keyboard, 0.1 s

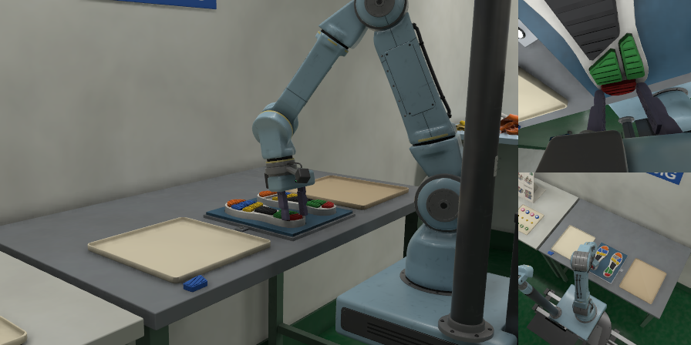R 62 337 1184, 14 98 -14, 78 -2 62, 42. Base. Camera 382, 0 20 98, 100 0 0

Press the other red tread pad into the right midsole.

> r2 s1 z13
